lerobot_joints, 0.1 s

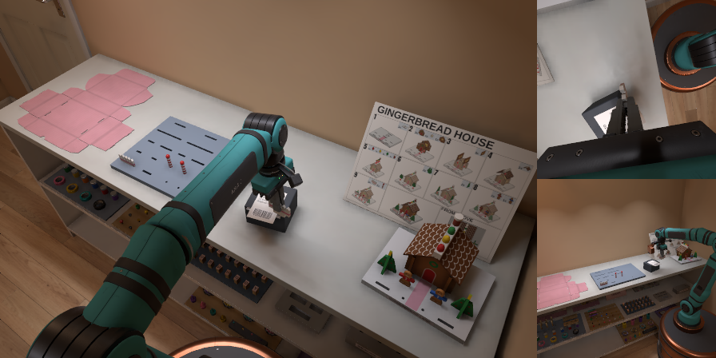R joints 10 -20 119 -7 83 -77, 437 -92 152, -5 -12 -99, -93 37 0, 5. Camera -227 -277 959, 66 21 -72, 25 -97 -5
{"j1.pos": 9.5, "j2.pos": -19.7, "j3.pos": 118.7, "j4.pos": -7.4, "j5.pos": 82.5, "j6.pos": -76.8, "grip.pos": 5}

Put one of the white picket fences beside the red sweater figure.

{"j1.pos": 21.5, "j2.pos": -19.9, "j3.pos": 119.1, "j4.pos": -8.6, "j5.pos": 80.9, "j6.pos": -87.6, "grip.pos": 0}
